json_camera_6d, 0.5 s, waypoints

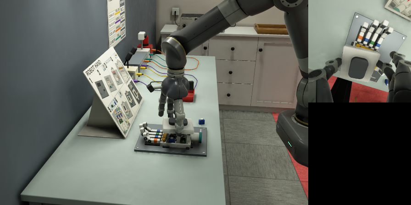R 74 69 1283, 0 93 37, -19 -37 91, 97, tips 0 -63 176, 30 94 176, 0 58 178, -30 97 175. Camera 643, 0 -93 -38
{"arm": {"position": [0.074, 0.069, 1.283], "rotation": [-0.983, 0.066, -0.174, -0.186, -0.369, 0.911], "gripper": 0.097, "thumb": [0.000, -0.063, 0.176], "index": [0.030, 0.094, 0.176], "middle": [0.000, 0.058, 0.178], "ring": [-0.030, 0.097, 0.175]}}

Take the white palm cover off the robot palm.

{"arm": {"position": [0.060, 0.095, 1.176], "rotation": [-0.954, 0.112, -0.279, -0.300, -0.357, 0.885], "gripper": 0.082, "thumb": [0.000, -0.032, 0.173], "index": [0.030, 0.094, 0.176], "middle": [0.000, 0.010, 0.168], "ring": [-0.030, 0.094, 0.176]}}
